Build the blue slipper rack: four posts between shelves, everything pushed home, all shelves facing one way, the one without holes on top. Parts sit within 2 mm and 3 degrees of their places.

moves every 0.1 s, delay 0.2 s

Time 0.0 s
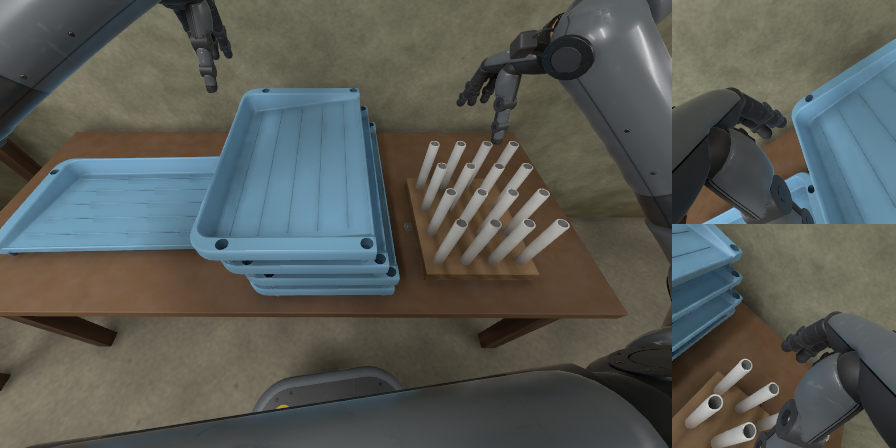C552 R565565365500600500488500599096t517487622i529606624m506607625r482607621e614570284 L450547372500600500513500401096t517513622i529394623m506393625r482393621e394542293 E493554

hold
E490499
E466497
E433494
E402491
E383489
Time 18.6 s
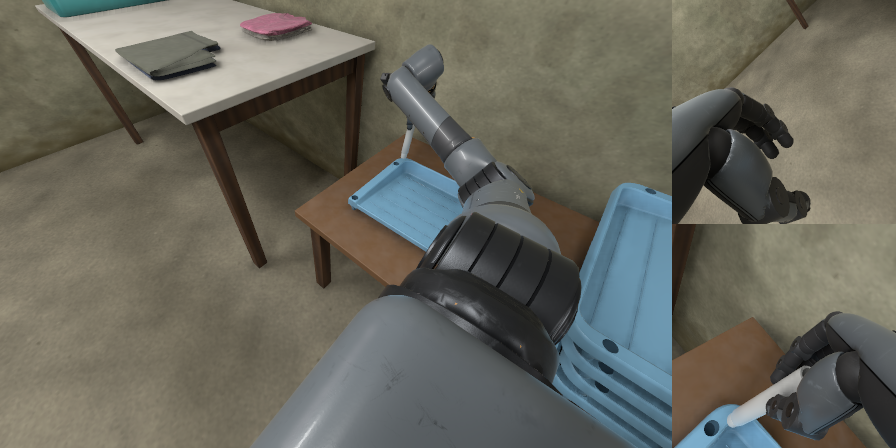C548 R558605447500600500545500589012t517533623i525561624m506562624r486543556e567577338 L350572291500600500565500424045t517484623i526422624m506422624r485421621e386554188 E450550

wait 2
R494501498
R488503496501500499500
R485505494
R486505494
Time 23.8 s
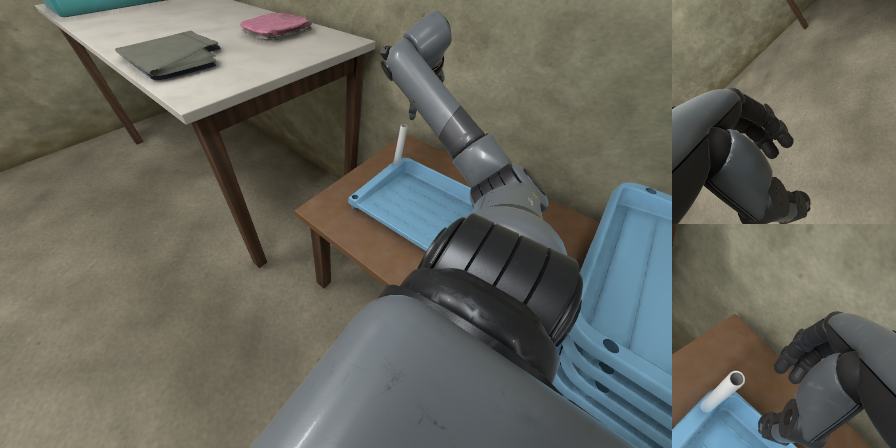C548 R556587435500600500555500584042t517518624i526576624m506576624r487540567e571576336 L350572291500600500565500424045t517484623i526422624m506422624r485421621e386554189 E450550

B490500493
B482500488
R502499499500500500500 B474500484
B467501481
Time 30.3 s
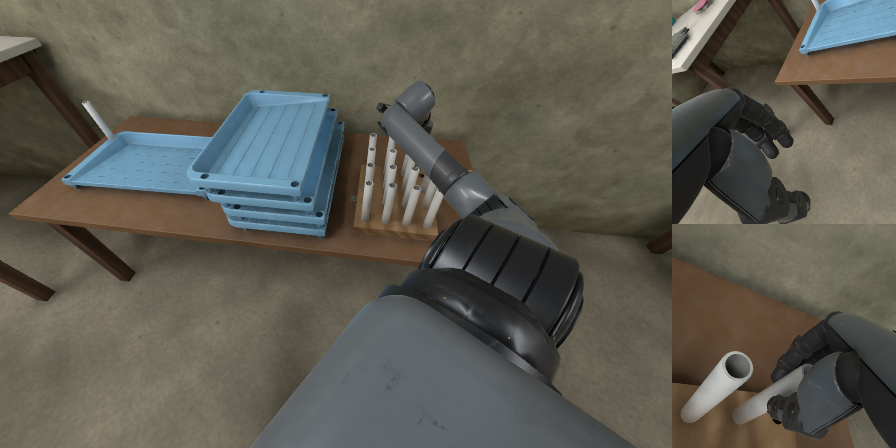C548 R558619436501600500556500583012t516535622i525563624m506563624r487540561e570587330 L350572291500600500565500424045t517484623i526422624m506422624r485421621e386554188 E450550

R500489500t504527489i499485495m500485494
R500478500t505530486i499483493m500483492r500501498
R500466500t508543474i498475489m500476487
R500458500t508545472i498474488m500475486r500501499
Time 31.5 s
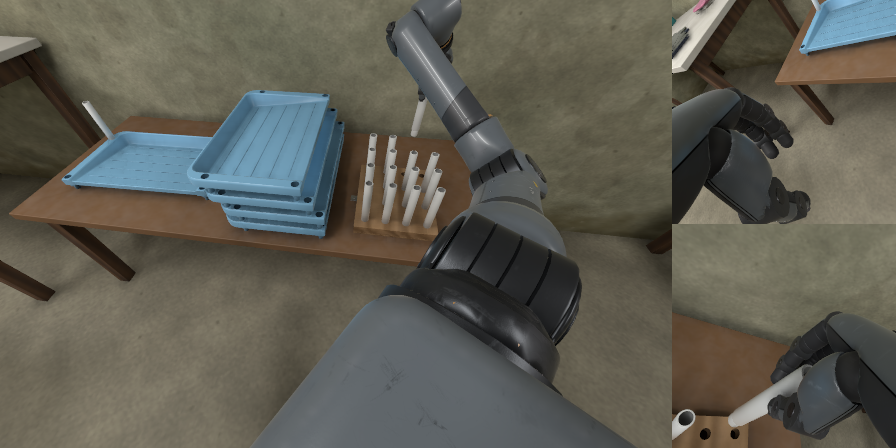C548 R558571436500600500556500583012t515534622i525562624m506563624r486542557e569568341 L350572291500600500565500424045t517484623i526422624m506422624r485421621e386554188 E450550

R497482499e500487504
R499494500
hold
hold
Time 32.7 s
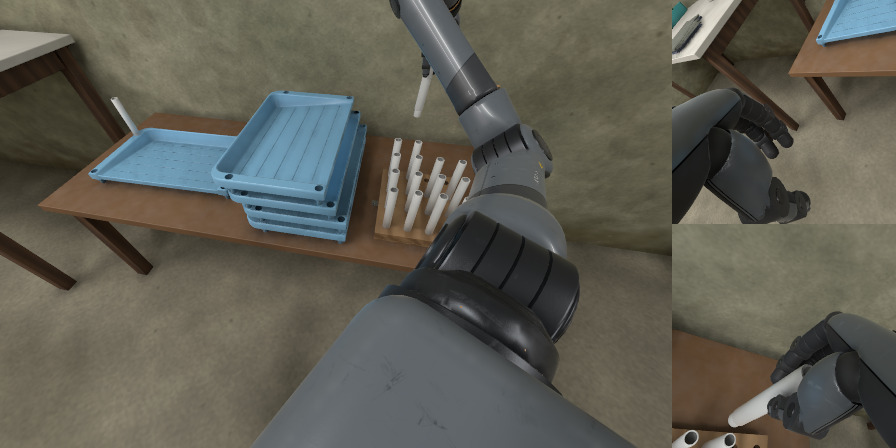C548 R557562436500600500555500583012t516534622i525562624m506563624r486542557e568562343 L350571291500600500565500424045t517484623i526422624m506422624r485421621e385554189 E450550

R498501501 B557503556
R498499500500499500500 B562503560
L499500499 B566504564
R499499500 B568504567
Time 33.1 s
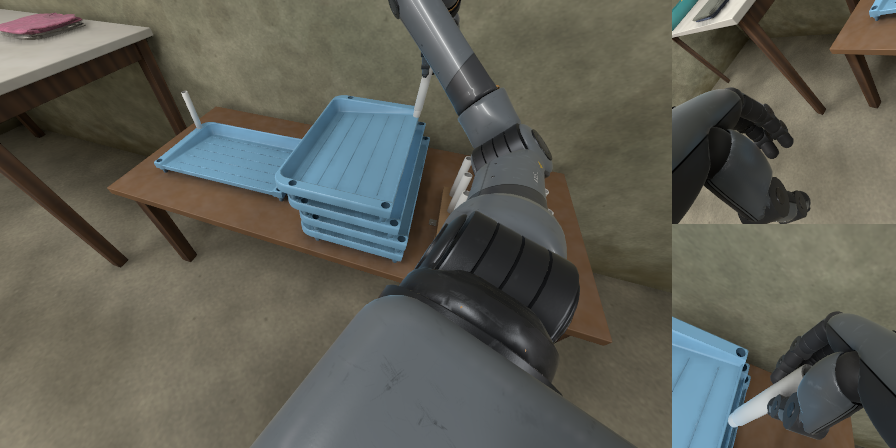C548 R557562436500600500555500583012t516534622i525562624m506563624r486542557e568562343 L350571290500600500565500424045t517484623i526422624m506422624r485421621e385554188 E450550

B569505568
R499499499t511546471 B570505568
B570504566
B567504564
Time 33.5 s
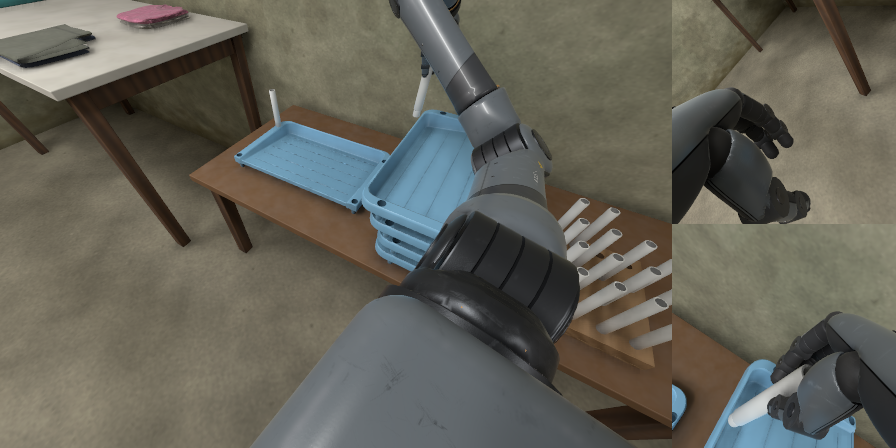C548 R556562436500600500555500584012t516534623i525562624m506562624r486542557e568562343 L350571290500600500565500424045t517484623i526422624m506422624r485421621e386554188 E450550

B564504562
B560504560
B555503553
B549503546
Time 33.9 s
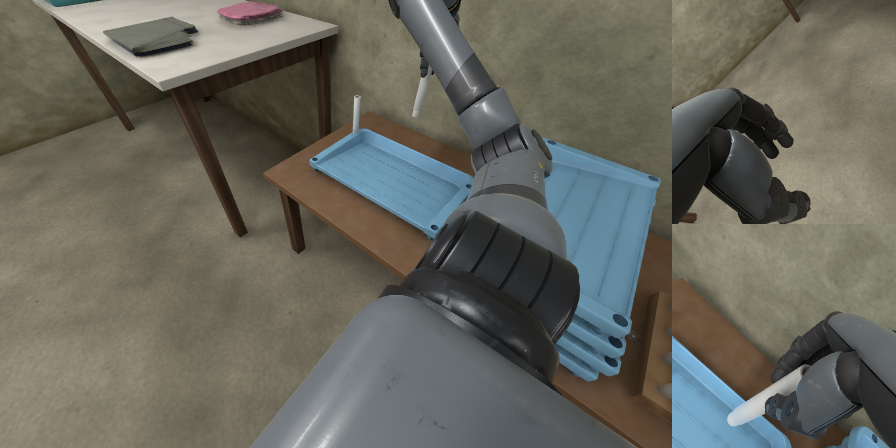C548 R556562436500600500555500584012t518534623i525562624m506562624r486542557e569562343 L350571290500600500565500424045t517484623i526422624m506422624r485421621e386554188 E450550

R502499499 B542502539
B534502532
R502499499 L501499500 B526501524
B518501516
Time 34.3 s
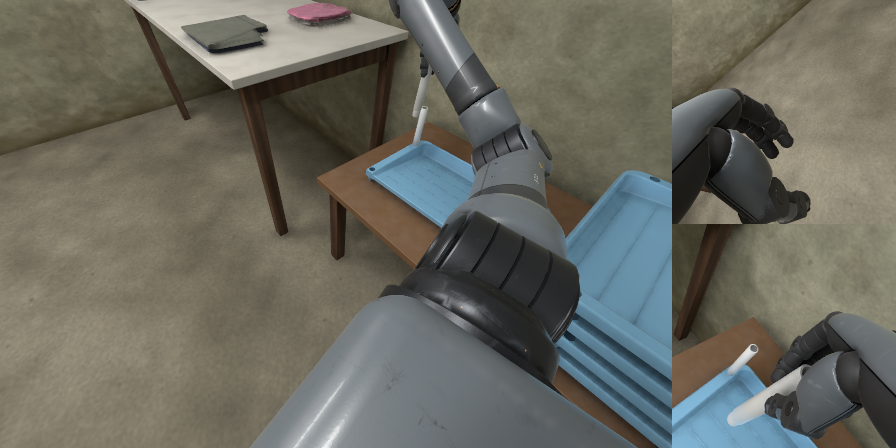C549 R557562436500600500555500584011t518534623i525562624m506562624r486542557e569562342 L350572290500600500565500424045t517484623i526422624m506422624r485421621e386554188 E450550

R503499499 L502499501 B509501508
hold
hold
R501500499
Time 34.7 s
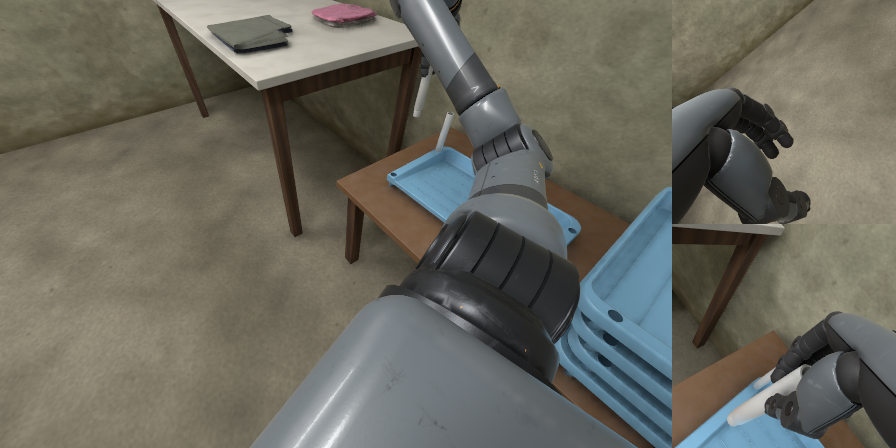C548 R557562436500600500555500584011t518534623i525562624m506561624r486542557e569562342 L350572291500600500565500424045t517484623i526422624m506422624r485421621e386554188 E450550

hold
hold
Rt507546471
hold
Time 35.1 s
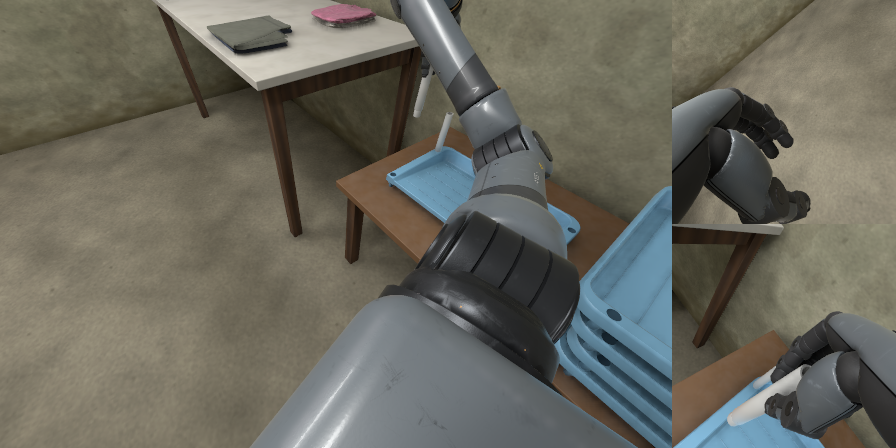C548 R557562436500600500555500584011t518534623i525562624m506561624r486542557e569563342 L350571291500600500565500424045t517484623i526422624m506422624r485421621e386554189 E450550

hold
hold
R499501499 B500500500
R495510497
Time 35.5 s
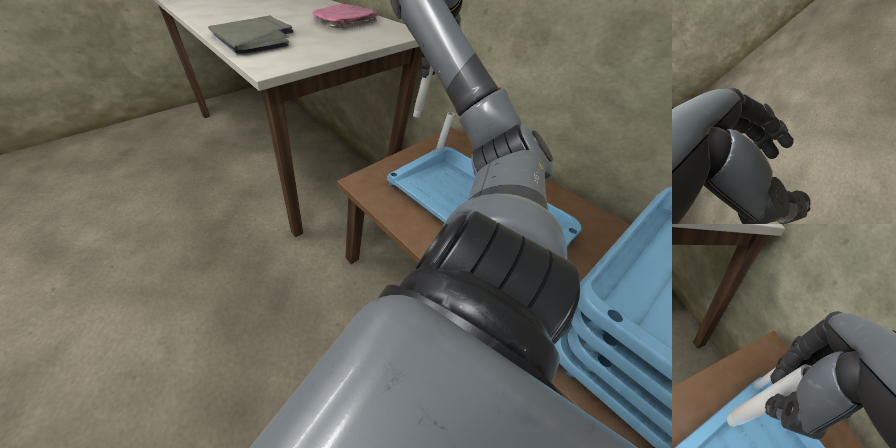C548 R557562436500600500555500584012t518534623i525562624m506562624r486542557e569563343 L350571291500600500565500424045t517484623i526422624m506422624r485421621e386554189 E450550

R491521494500499500500
R490533494
R493542496500499500500
R495547498
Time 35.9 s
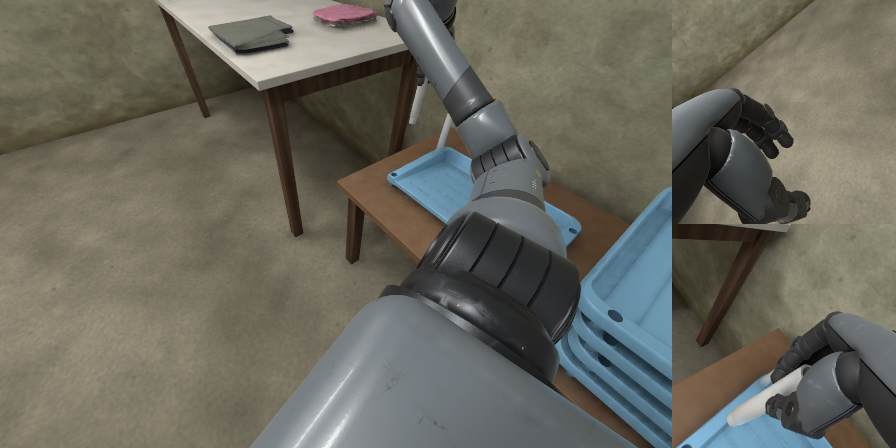C548 R554570434500600500554500584012t518534623i525562624m506562624r486542557e570569340 L350571291500600500565500424045t517484623i526422624m506422624r485421621e386554189 E450550

R497548498
R498547498e505519486
R499545499500499500500
R499539499
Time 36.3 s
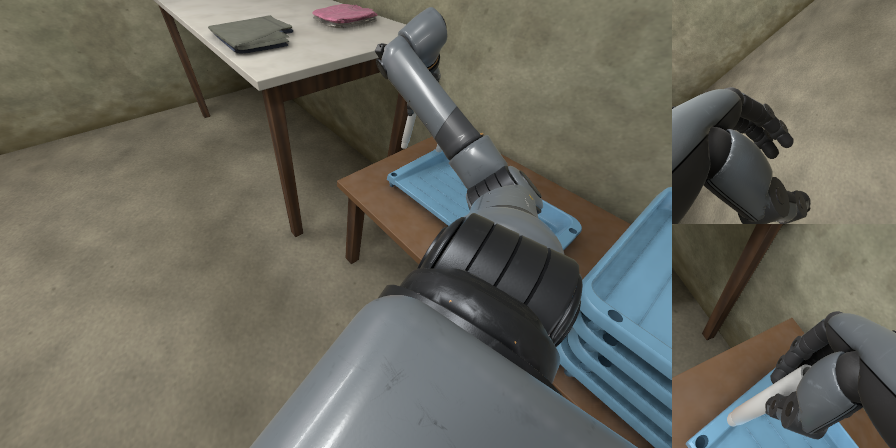C548 R552591433500600500553500585012t518534623i525562624m506562624r486542557e571579335 L350571291500600500565500424045t517484623i526422624m506422624r485421621e386554188 E450550

R499531500
R500517500
hold
R500500500
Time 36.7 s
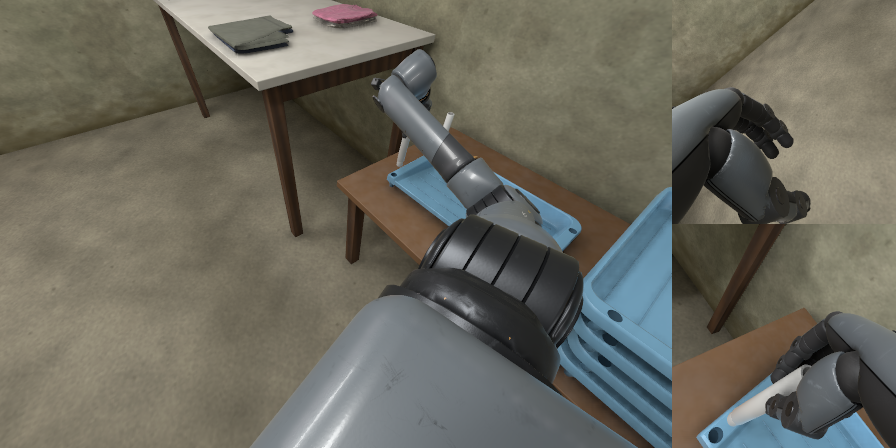C548 R552604433500600500553500585012t518534623i525562624m506562624r486542557e571584331 L350572291500600500565500424045t517484623i526422624m506422624r485421621e386554188 E450550

hold
R499500499t507546472m500474484
R494501495
R489504492500500499500
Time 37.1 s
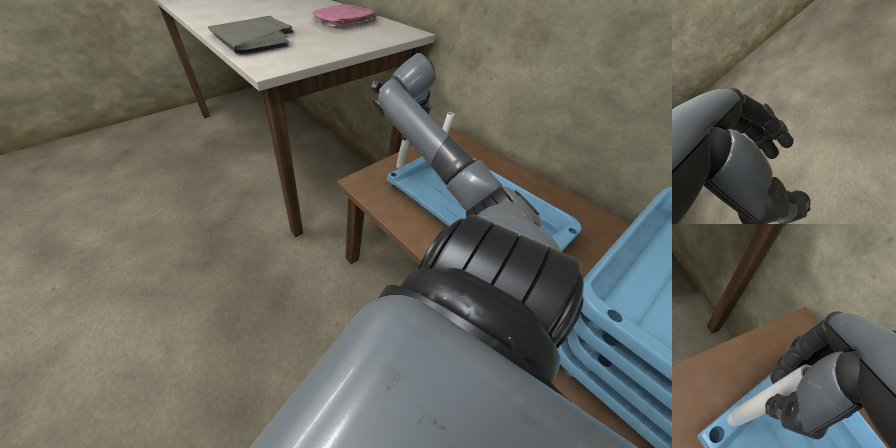C548 R552604433500600500553500585012t517534623i525562624m506562624r486542557e571584331 L350572291500600500565500424045t517484623i526422624m506422624r485421621e386554188 E450550

R488506491
R489507491501500499500
R494507495
R500507499
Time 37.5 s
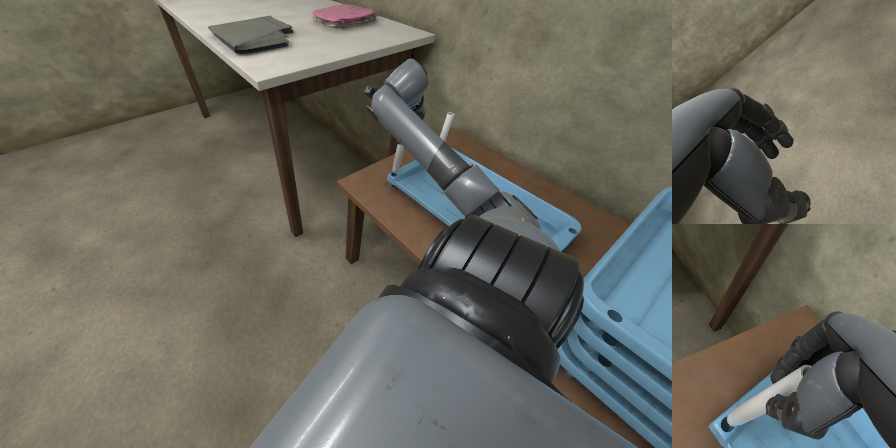C548 R547607430502600501553498585012t517534623i525562624m506562624r486542557e571587329 L350572291500600500565500424045t517484623i526422624m506422624r485421621e386554189 E450550

R502507501
R502506500
R502506500
R501506500
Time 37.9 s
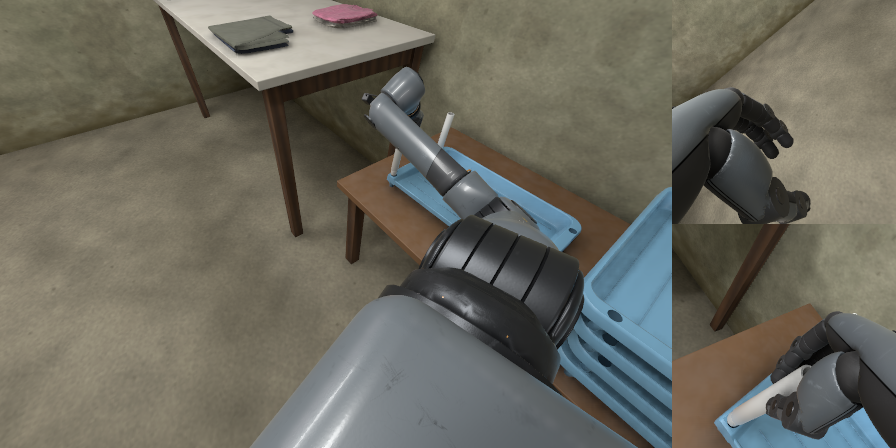C548 R548610430502600501553498585012t517534623i525562624m506562624r486542557e571588328 L350572291500600500565500424045t517484623i526422624m506422624r485421621e386554189 E450550

R500504500
hold
hold
R499502500499500500500t505537482i498479491m500479489
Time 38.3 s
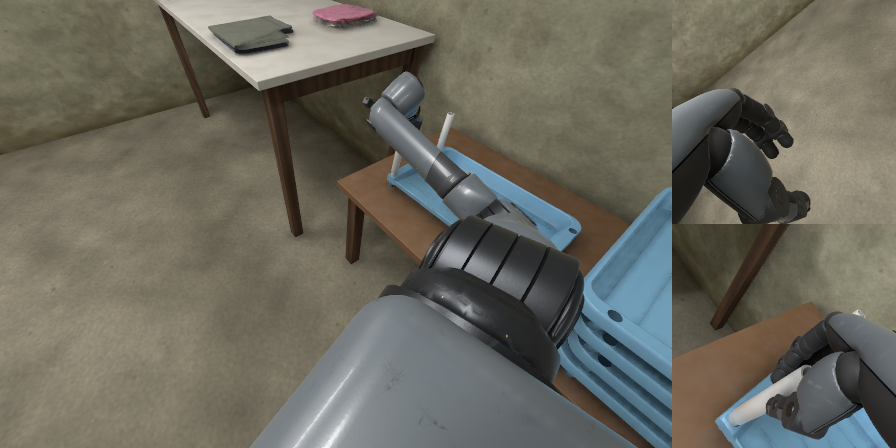C548 R548611430502600501553498585012t517534623i525562624m506562624r486542557e571588328 L350572291500600500565500424045t517484623i526422624m506422624r485421621e386554189 E450550

R499505501t501513496i499493498m500492497
R499505501t500499500i500501500m500501500
R500505500
R500507500503500498500t500499500i500502500m500502500
R501511500505500497500t500499500i500502500m500502500e505503493
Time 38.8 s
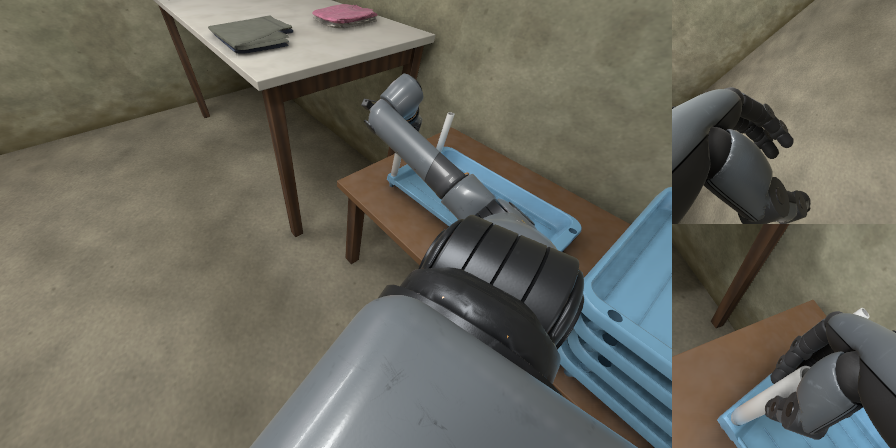C548 R547613430502600501553499585015t517531623i525563625m506563625r486542557e571589328 L350572291500600500565500424045t517484623i526422624m506422624r485421621e386554188 E450550

R500515500506500497500t500494500i501506500m500505500r500499502e506504491
R500517500507500497500t500487500i501511500m500512500r500499505
R501516500507500497500t500487500i501511500m500511500r500498506
R501513501506500497500t500492500i501506500m500506500r500499506
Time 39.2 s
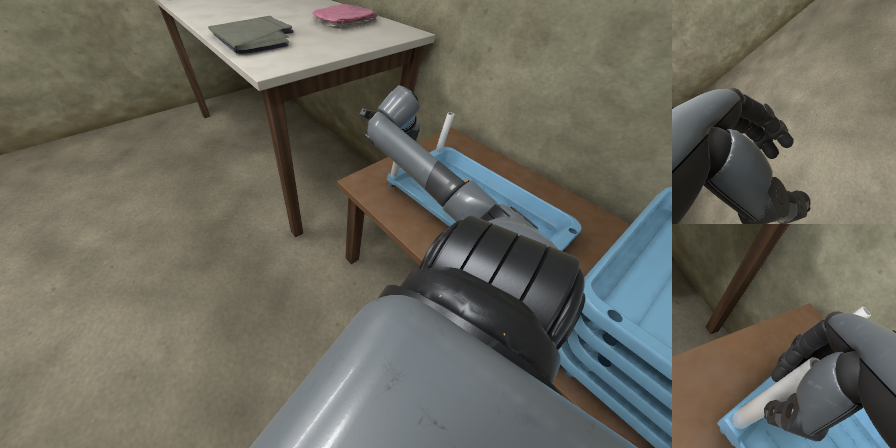C548 R548618430506600508553490585024t517527623i525568624m506567625r487542558e572591325 L350572291500600500565500424045t517484623i526422624m506422624r485421621e386554189 E450550

R500513500r500499505
R500514500
R500516499r500500502
R500520499t500501500
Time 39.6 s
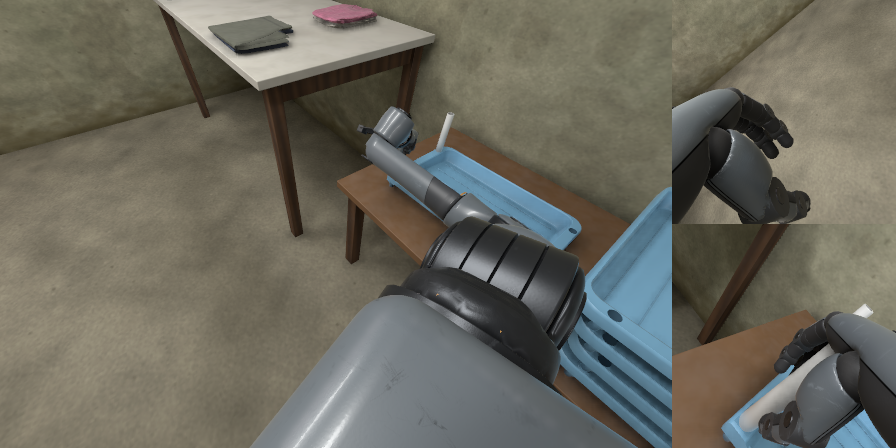C548 R548623431509598515552482584042t517517623i526576625m506576625r487540565e572593323 L350571291500600500565500424045t517484623i526422624m506422624r485421621e386554189 E450550

R501520499
hold
hold
R501508500
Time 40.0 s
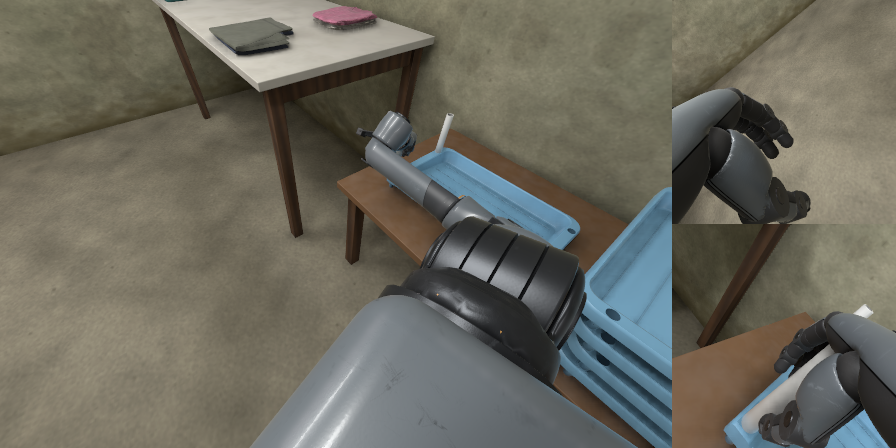C548 R548624432509598517552481583042t517518623i526576625m506576625r487540566e572593323 L350572291500600500565500424045t517484623i526422624m506422624r485421621e386554190 E450550

R501495500
R500478501497500501500e503491507
R500461500496500502500e502486512
R500451499495500502500e500483515
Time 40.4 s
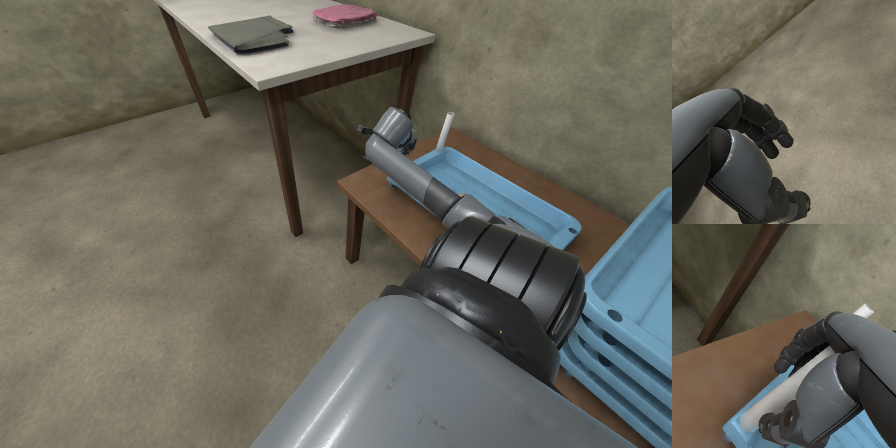C549 R548620431508599514552484584042t517518623i526576625m506576625r487540566e573591323 L350571291500600500565500424045t517484623i526422624m506422624r485421621e385554188 E450550

R500451499494500503500e497483517
R500453500493500504500e495481519
R504454499493501504500
R515458495495506503500
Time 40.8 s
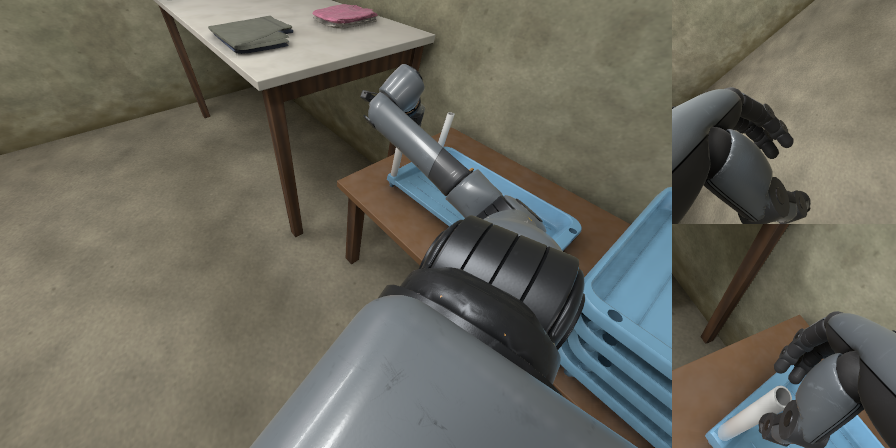C548 R548600430504600505553494585042t517518623i526576625m506576625r487540566e572585330 L350571291500600500565500424045t517484623i526422624m506422624r485421621e386554188 E450550

R527467492497510502500
R531480492498511501500
R528491492499509501500
R517497495500506500500
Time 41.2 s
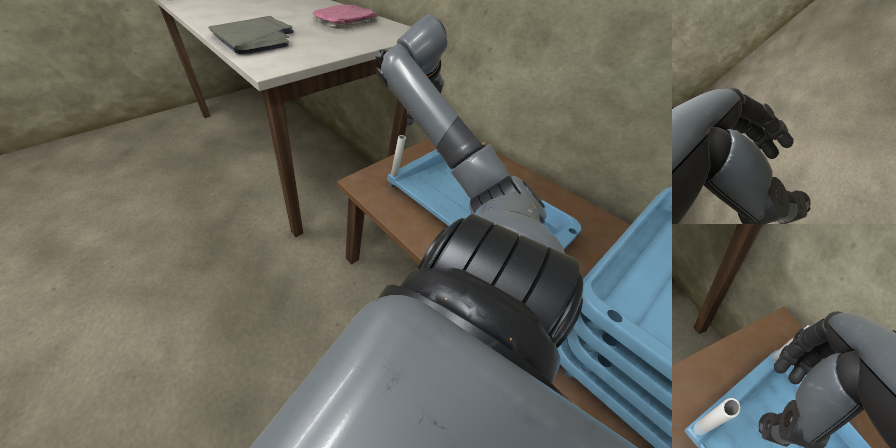C548 R557586427500600500563500578042t517518623i526576625m506576625r487540566e572580333 L350572291500600500565500424045t517484623i526422624m506422624r485421621e386554189 E450550

hold
hold
hold
hold
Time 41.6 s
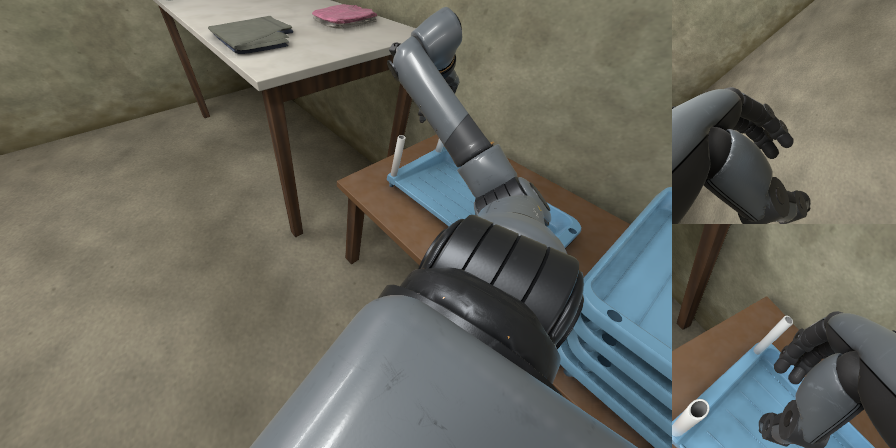C548 R561585426500600500567500575042t517518623i526576625m506576625r487540566e573580332 L350572291500600500565500424045t517484623i526422624m506422624r485421621e386554189 E450550

hold
B496500495
B488500485
B479501473
R504499499 L503497500 B471501463
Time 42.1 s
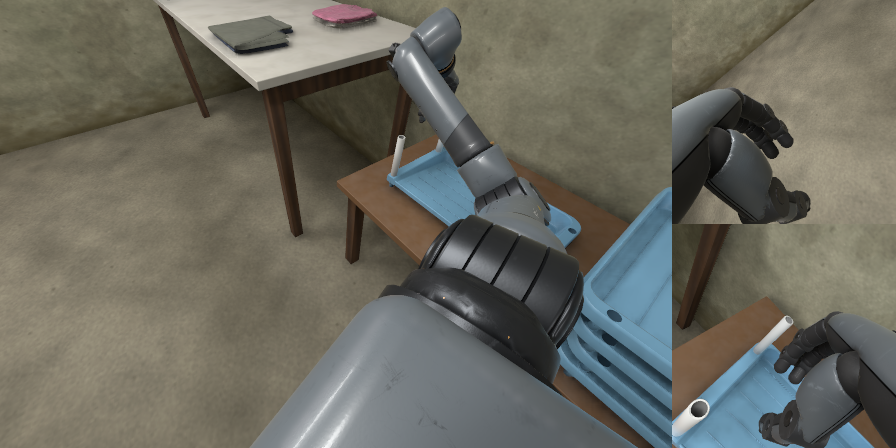C549 R561585426500600500567500575042t517518623i526576625m506576625r487540566e576580331 L351572291500600500565500424045t517484623i526422624m506422624r485421621e387554189 E450550

B464501455
R502499499 B458502448
B452503439
L502499500 B446503433
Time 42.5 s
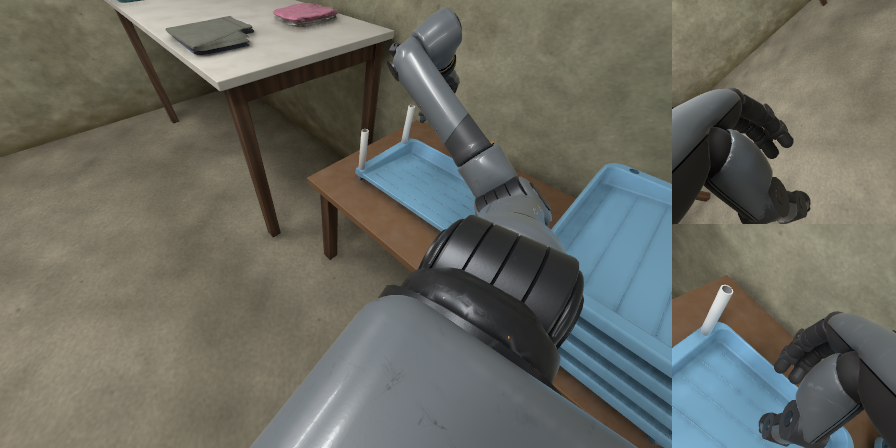C549 R562585426500600500567500575042t517518623i526576625m506576625r487540566e578580329 L351572291500600500565500424045t517484623i526422624m506422624r485421621e387554190 E450550

R502500499 B442504429
B439504425
L500500500 B437505421
B436505422
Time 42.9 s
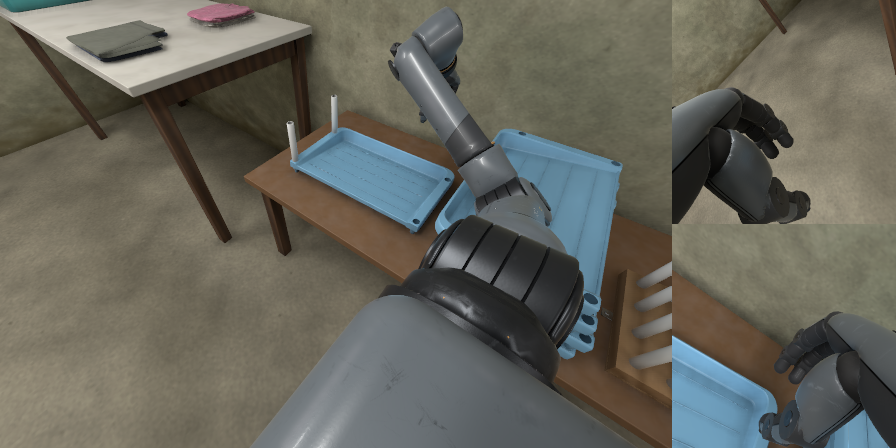C548 R562585426500600500567500575042t517518623i526576625m506576625r487540566e579580328 L351572291500600500565500424045t517484623i526422624m506422624r485421621e387554190 E450550

B437505422
B439504425
B442504428
B445504432
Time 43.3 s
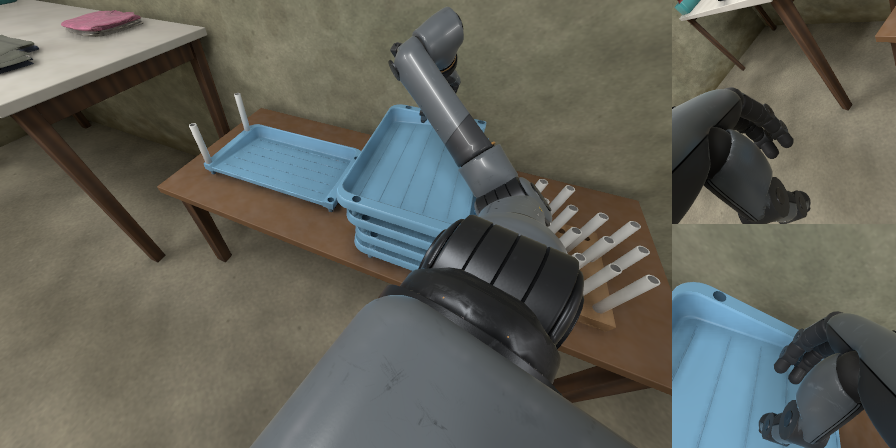C548 R562585426500600500566501575042t517518623i526576625m506576625r487540566e578580328 L351571292500600500565500424045t517484623i526422624m506422624r485421621e387554190 E450550

B450504437
R499500500 L499500499 B456503446
B462502455
B469502464
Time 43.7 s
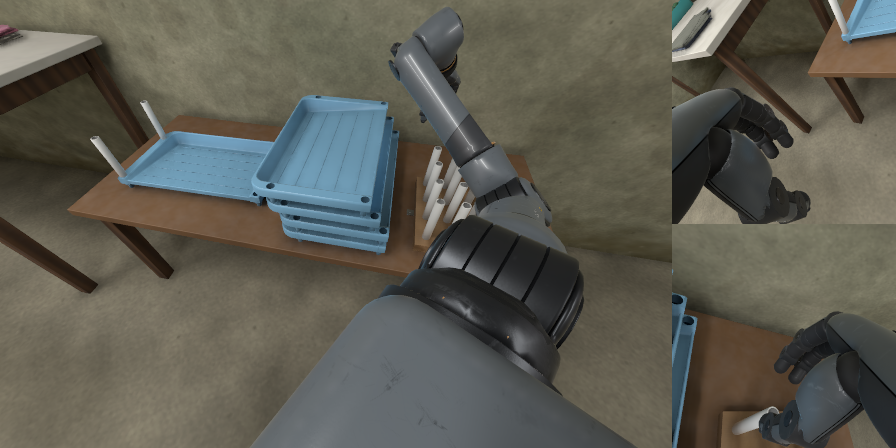C548 R562585426499600500566501575042t517518623i526576625m506576625r487540566e577580329 L351571292500600500565500424045t517484623i526422624m506422624r485421621e386554190 E450550

R498499500 L499501499 B477501473
R498500501 L499501499 B486501483
R496500501
hold
